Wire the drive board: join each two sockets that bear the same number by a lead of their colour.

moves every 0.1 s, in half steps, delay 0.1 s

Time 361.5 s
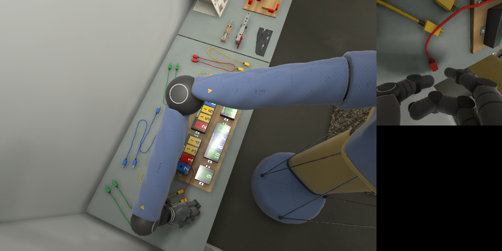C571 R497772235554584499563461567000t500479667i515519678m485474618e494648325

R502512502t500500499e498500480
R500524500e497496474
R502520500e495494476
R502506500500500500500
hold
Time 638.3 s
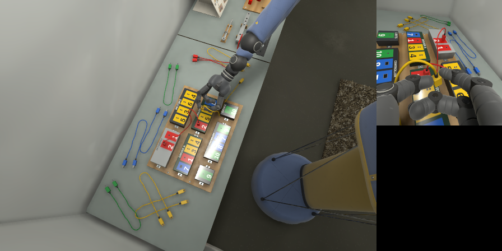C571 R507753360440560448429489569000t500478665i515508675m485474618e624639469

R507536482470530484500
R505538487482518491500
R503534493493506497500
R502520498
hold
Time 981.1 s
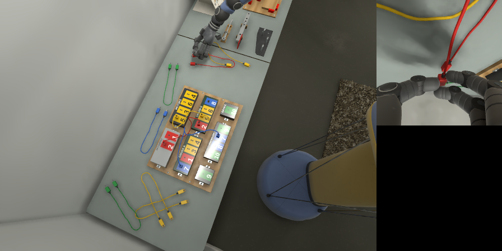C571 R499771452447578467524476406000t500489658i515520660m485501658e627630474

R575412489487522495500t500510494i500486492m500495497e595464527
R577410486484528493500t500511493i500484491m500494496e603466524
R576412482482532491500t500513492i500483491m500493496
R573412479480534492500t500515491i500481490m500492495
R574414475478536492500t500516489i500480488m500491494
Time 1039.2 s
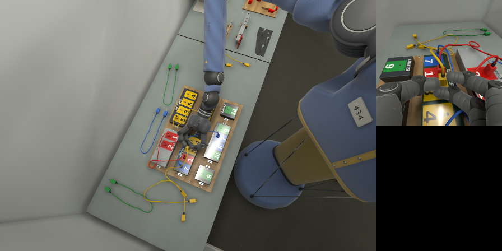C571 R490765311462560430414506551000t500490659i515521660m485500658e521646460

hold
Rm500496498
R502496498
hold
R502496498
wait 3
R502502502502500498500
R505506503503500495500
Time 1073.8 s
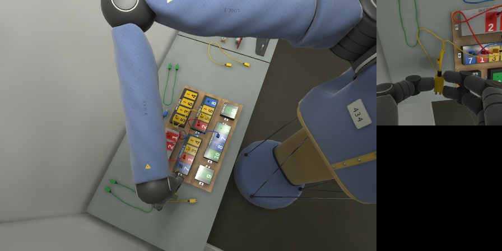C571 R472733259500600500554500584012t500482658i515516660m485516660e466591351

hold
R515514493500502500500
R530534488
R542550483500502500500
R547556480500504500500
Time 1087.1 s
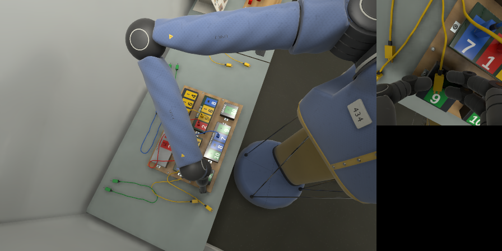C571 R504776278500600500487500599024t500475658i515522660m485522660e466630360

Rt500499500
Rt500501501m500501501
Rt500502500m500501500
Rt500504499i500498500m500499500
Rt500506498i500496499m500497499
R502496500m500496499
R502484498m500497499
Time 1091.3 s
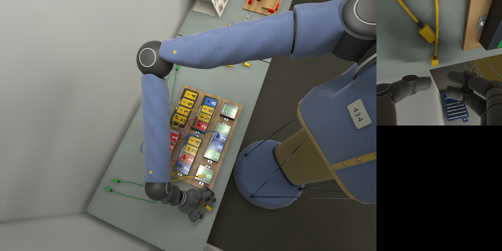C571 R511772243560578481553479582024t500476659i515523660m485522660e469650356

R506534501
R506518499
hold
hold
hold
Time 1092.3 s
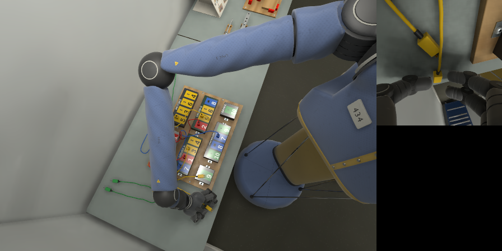C571 R513782242552584487556478580024t500476659i515523660m485522660e470652349

R502508502
R502506502
R502504500
hold
hold
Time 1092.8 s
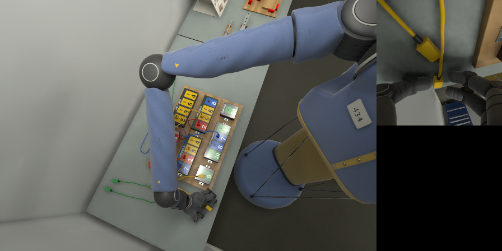C571 R512785243552584487556478580024t500476659i515523660m485522660e470654348

hold
Rt500506500i500495500m500495500
hold
Ri500495500m500495500
Rt500503500i500495500m500495500
Rt500502500i500495500m500495500
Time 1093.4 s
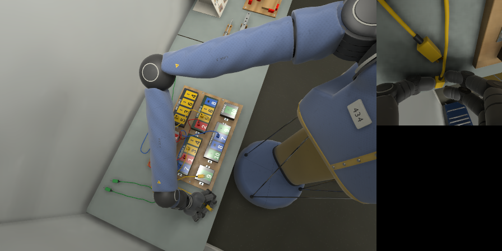C571 R512785243552584487556478580013t500482659i515518660m485518660e470654348

Rt500503500i500495500m500495500
Rt500498500i500495500m500495500
Rt500501498i500499499m500499499
Rt500504497i500497498m500497498
Rt500508496i500496498m500496497
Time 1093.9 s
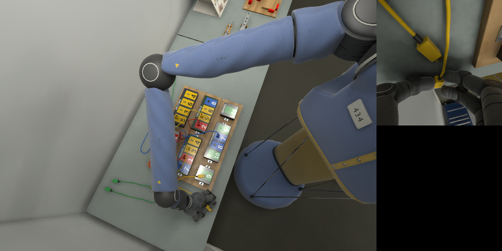C571 R512784243552585487556478580010t500482659i515514660m485514661e470654348

Rt500506497i500497498m500496497
Ri500496499m500496498
hold
hold
R504496499t500509495i500494497m500493496
R504492499t500513493i500490495m500489494
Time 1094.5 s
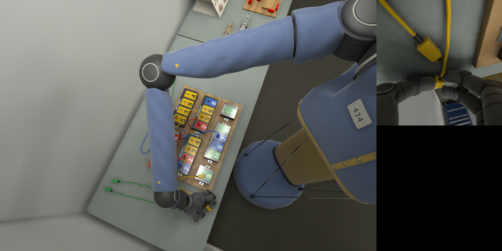C571 R512784243552585487556478580009t500483658i515515660m485514660e470654348

R502488500
R502486500t500514493i500489495m500488494
R502484500t500514492
R504482499m500488493
R502476498
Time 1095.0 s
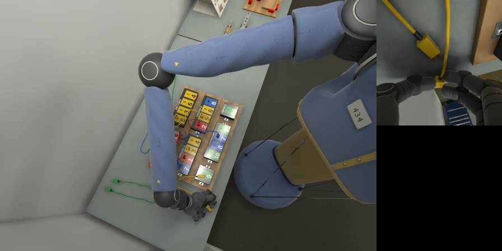C571 R512782243552585487556478580009t500483659i515515660m485514661e470652349

R502468498
R502462500
R502460500
R504474499
hold
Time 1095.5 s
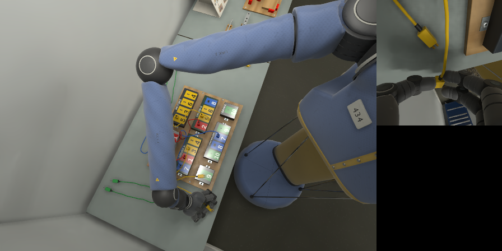C571 R512774243552585487556479580009t500483659i515515660m485514661e469648351

R504498499
hold
R500492500
R493464507502506502500
R485432515506514501500
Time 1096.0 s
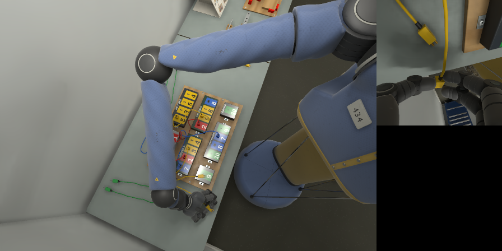C571 R512772243552585487556478580009t500483659i515515660m485514661e469648351

R477404525511524502500e490444553
R475396528515534503500t500514491i500488494m500487492e491438557
R475394530517540503500t500516490i500487493m500485491
R476394531516544501500t500518489i500485492m500484490
R477396535516550501500t500518488m500483490
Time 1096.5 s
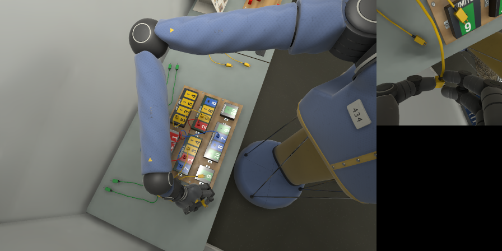C571 R505748250545588483576473558009t500483659i515515660m485514661e467635365

R477396539516552501500
R480400543516554501500e511450575
R481402545516558499500e516452578
R484410544514558497500e517460574
R485412546512558498500e522460579
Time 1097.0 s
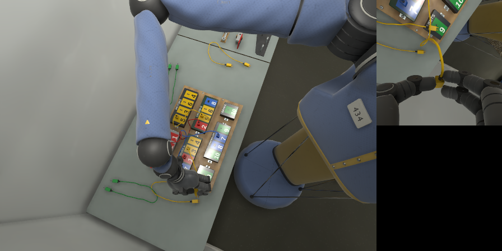C571 R498722260533591475594468510009t500483659i515515660m485514661e469622385

R487418548512558498500
R486420550509560496500
R488426549507558494500
R488430553505558495500
R487434556505558493500e541474579
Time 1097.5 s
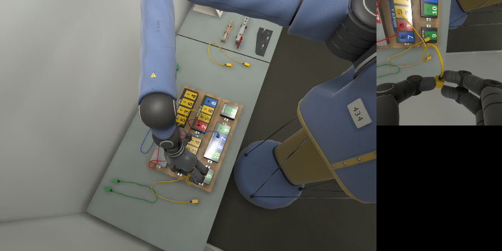C571 R493702273521593468585467459009t500483659i515515660m485514661e475613406

R486438560503560493500e546476587
R487446564500560492500e554480587
R485452568500558492500
R484458571498558490500
R482464573496558491500
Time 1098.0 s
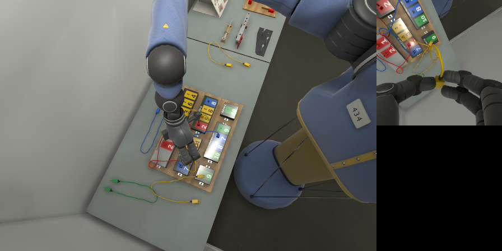C571 R488688290507592462549464421009t500483659i515515660m485514661e487607428

R485476575494558489500
R483480577494558489500
R483486579491558487500e589510596
R483492579489558488500
R484500581487558488500
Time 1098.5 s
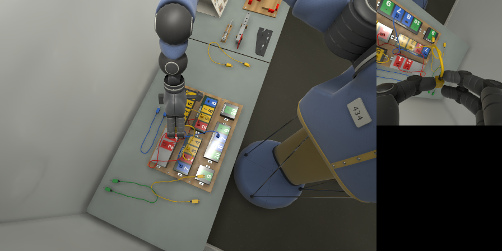C571 R482683310495589456499456410009t500483659i515515660m485514661e505609451

R486508582487556486500
R486514582485554487500
R488522580483554485500
R491532577481554486500
R493542575480554484500e616512560
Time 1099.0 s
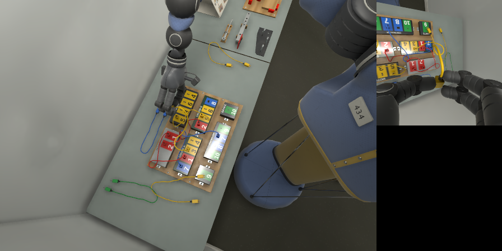C571 R477687332483585450451448430009t500483659i515515660m485514661e531612472

R496552570478554484500e611510553
R498560568476554482500e609506545
R503568563474552483500e602500538
R505576556474550483500
R506582552472548483500
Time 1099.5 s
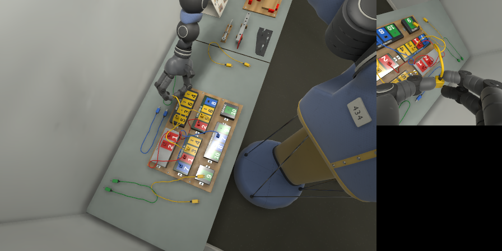C571 R475703349471578445418450472009t500483659i515515660m485514661e557614484

R508590549470548482500e559496519
R509598543470546482500e539500512
R510602537470544482500e516502507
R512610530470542482500e492504500
R513610524470538482500
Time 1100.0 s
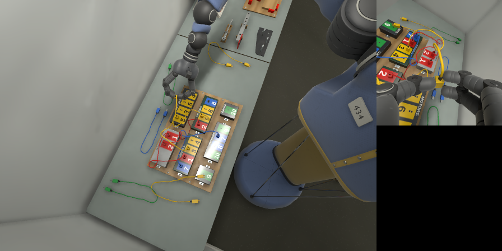C571 R476728361460570440409465521009t500483659i515515660m485514661e569613488

R515610515472534483500
R514608509474530485500m500483489
R513598503480524490500
R512582500487516495500
R510560498493508497500
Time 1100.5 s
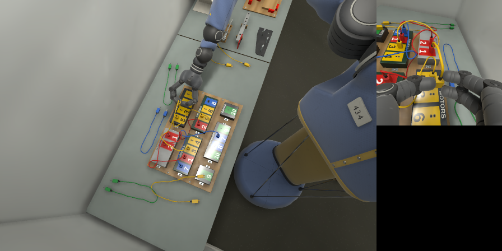C571 R478755365453563438415486550009t500483659i515515660m485514661e556618483

R508542498t500517489i500486493
R506520499t500514491i500489494m500486491
R506506499t500513492i500490495m500487492
hold
hold
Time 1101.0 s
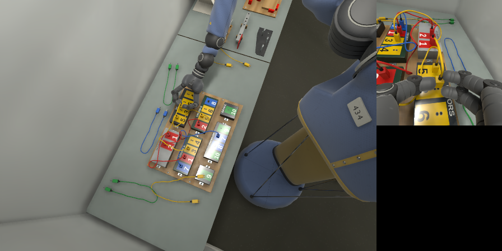C571 R479763365452562438416487552009t500483659i515514660m485514661e548622480

hold
hold
hold
R500496498
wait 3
R504504499
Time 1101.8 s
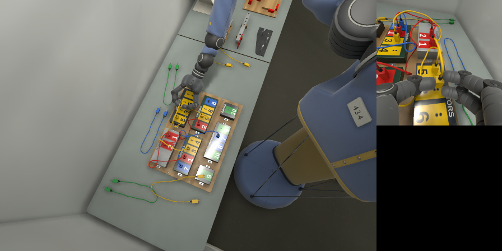C571 R479763365452562438416487552009t500483659i515514660m485514661e547622480

R504512499
R502516500
R502514500500500498500
R504508501
R504502501500502500500
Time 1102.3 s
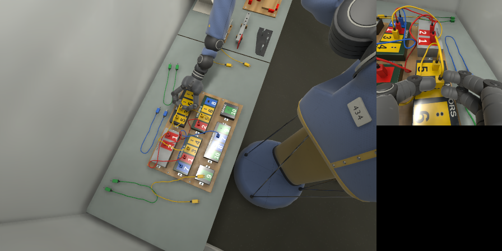C571 R479766365453562438416488552009t500483659i515514660m485514661e545623479

hold
hold
R500498498
R500500498
R500502498
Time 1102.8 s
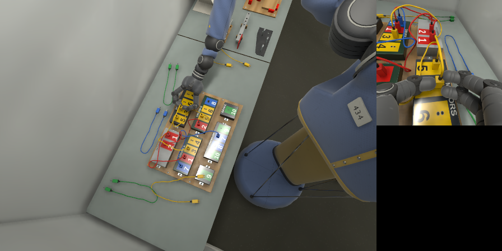C571 R478767366452562438416488553009t500483659i515514660m485514661e544624478

R502502498
R502502498
R502500498
R502500498
R502500498
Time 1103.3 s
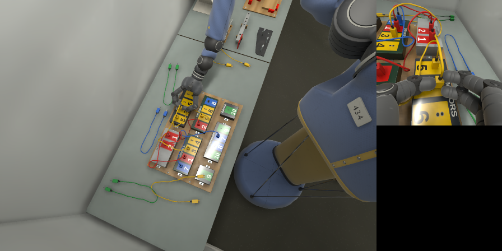C571 R478768365452562438416488553009t500483659i515514660m485514661e543624478

hold
hold
Rm500487491
R502500500
R502502500
R504502499t500514492i500489495m500486491
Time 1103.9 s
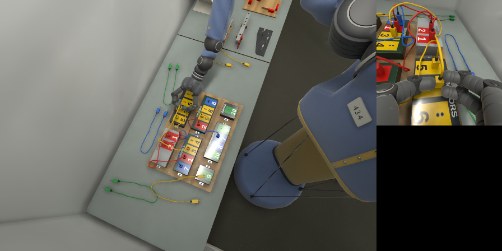C571 R478768365452562438416488553009t500483659i515515660m485514661e543625477

Rt500516491i500487494m500484490
Rt500517489i500486493m500483489
Rt500518488i500485492m500482488
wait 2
R504504499
hold
R504504499
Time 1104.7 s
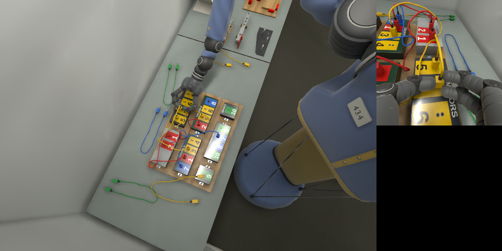C571 R478769365452562438416488553009t500483659i515515660m485514661e542625477

R502504500
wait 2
R502504500
R502506500
R504508499
R504508499
hold
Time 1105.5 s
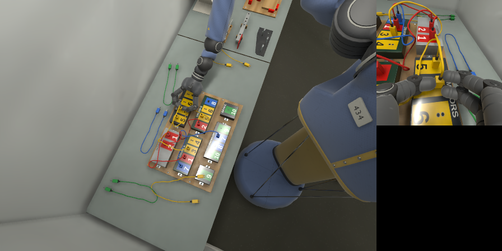C571 R478769365452562438416488553009t500483659i515515660m485514661e542625477

R502506500
hold
hold
hold
hold
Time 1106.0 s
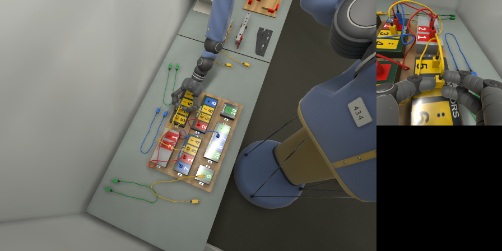C571 R478770365452562438416488553009t500483659i515515661m485514661e541626477

hold
R504506499
R504508499e500508498
R504510501e500508500
Re500510498
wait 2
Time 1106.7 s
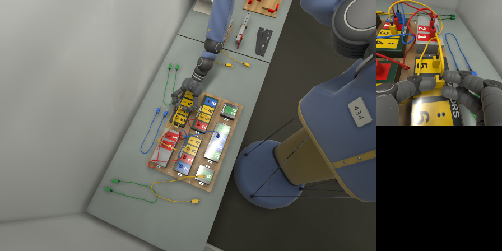C571 R478770365452562438416488553009t500483659i515515660m485514661e542626477

hold
R502510502
hold
R502512502
R502510500
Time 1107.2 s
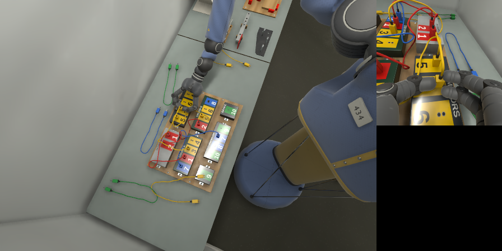C571 R478771365452562438416488553009t500483659i515515660m485514661e542627477

Ri500484491m500484491
hold
R502510500500500500500
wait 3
R502512500
R502514500
hold
hold
R502512500
R502510500
R502508500
R502506500
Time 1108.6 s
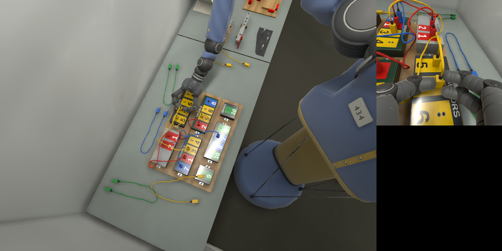C571 R478771365452562438416488552009t500483659i515515660m485514661e542627477

R502502500
R502500500
R502498500
R502496500
R502494500
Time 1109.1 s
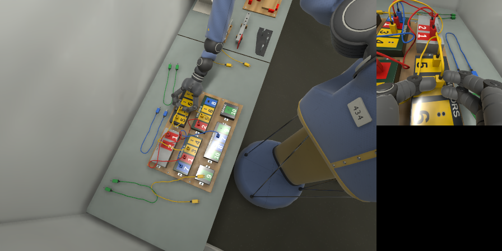C571 R478771365452562438416488552009t500483659i515515660m485514661e542627477

R502492500t500517489i500485492
Rt500514491i500488493m500487492
Rt500513492i500488494m500488493
hold
hold
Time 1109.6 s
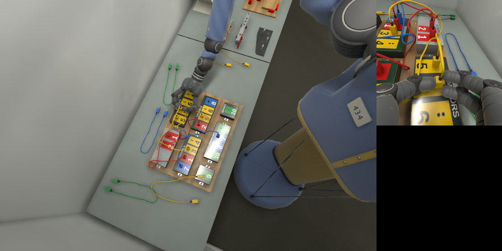C571 R478770365452562438416488553009t500483659i515515661m485514661e542626477

R504500499i500488493m500487492
Rt500515490i500487492m500486491
R504502499t500517489i500486491m500485490
Rt500518488i500484490m500483489
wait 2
Rt500510495i500492496m500491495
Rt500501500i500499500m500499500
Rt500498500i500501500m500502500
Rt500497500i500503500m500503500
R502500500t500495500i500505500m500505500
Rt500492500i500509500m500509500
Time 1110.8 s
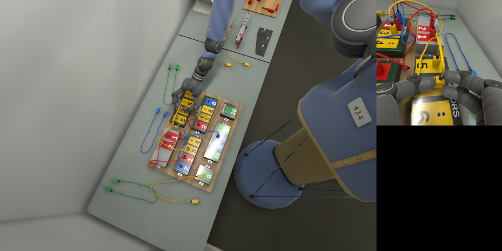C571 R478770365452562438416488553011t500482659i515516661m485516661e542626477

Ri500510500m500508499
Ri500506500
Ri500502500m500502499
hold
hold
hold
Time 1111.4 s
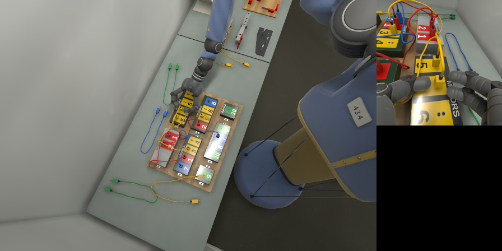C571 R478771365452562438416488553028t500474659i515525661m485524660e542626477

R502496500504506497500
R502494502505512495500
R502492502505516495500
R504492501505516495500
hold
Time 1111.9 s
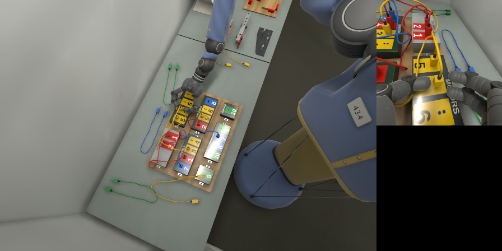C571 R478770366449565444420489559028t500474659i515525661m485524660e543626477

R502496500502504498500
hold
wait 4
R504498499
hold
hold
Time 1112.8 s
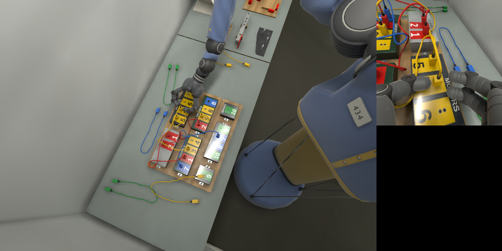C571 R478770366449567446422489562028t500474659i515525661m485524660e543626477

hold
Rt500506500i500494500m500495500
hold
Rt500506500m500495500
Ri500494500m500495500
Rt500502500i500494500m500495500
Rt500497500i500494500m500495500
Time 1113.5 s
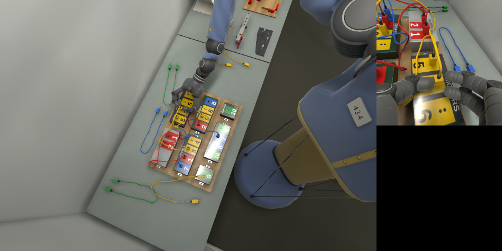C571 R478770366449567446422489562016t500480659i515519661m485519660e543626477

Ri500494500m500495500
Ri500494500m500495500
Ri500498500m500495500
Ri500500499m500495500
Rt500503499i500498498m500499499
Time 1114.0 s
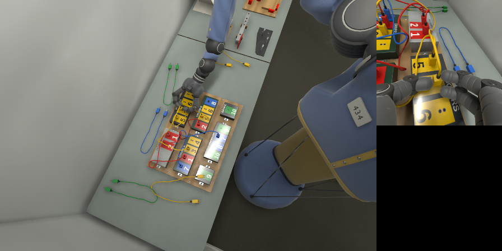C571 R478770366449567446422489562012t500477659i515512661m485512660e543626477

Rt500507497i500494497m500497498
Rt500513494i500489495m500493495
Rt500517490i500485491m500488492
Rt500514492i500486492m500492495
Rt500512494i500486493m500497499
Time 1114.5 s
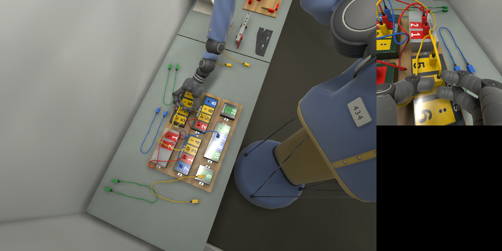C571 R478770366449567446422490562005t500481658i515512661m485504656e543626477

Rt500510495i500486494m500502503
Rt500512494i500485493m500501502
Rt500514492i500483491m500498500
Rt500516491i500482490m500496498
Rt500517489i500480488m500495497
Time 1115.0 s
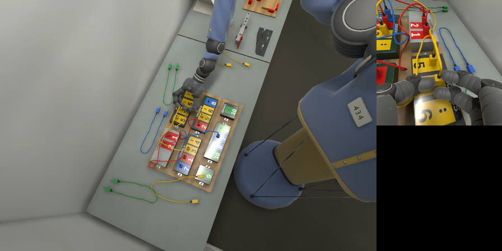C571 R478770366449567446422490562002t500482659i515512662m485501656e543626477

Rt500518488m500496497
R502500500t500521488i500477488m500495498
R502502500
R502504500t500520487
R500506500t500520487i500475487m500495498
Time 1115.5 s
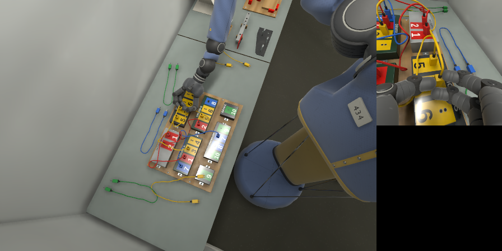C571 R478770366449567446422490562000t500483659i515514663m485497654e543626477

hold
hold
hold
R502508500
R504508501
R504510501
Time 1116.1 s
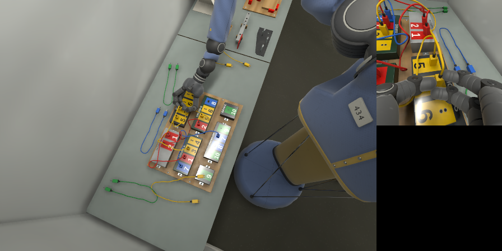C571 R478770366448566446422490562000t500484659i515514663m485496655e543626477

R504510501
hold
R504508499
hold
hold
R504510499
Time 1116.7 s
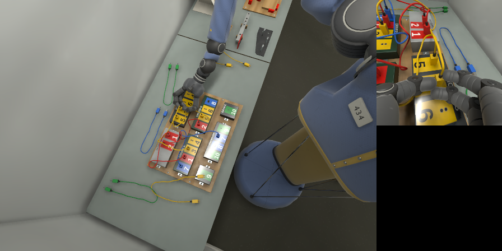C571 R479770366448566446422489562000t500484659i515514664m485496655e542626477

R504512499
R506512499
R506514499
hold
hold
R504514499
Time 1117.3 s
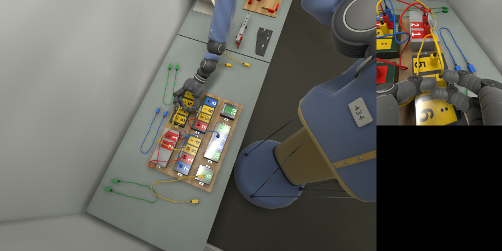C571 R479770366448566446422489562000t500484659i515514664m485496655e542626477

R504516499
R504518499
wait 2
R504516499
R504514499
R504512499
R504510499
R504508499
R504506499
R504504499
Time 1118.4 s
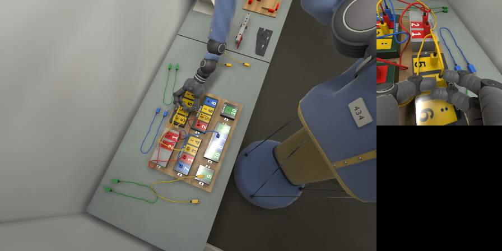C571 R479770366448566446422489562000t500484659i515514664m485496655e542626477

R504502499
R504500499
R504498499
R502496500t500521486i500474485m500495496
R502494500
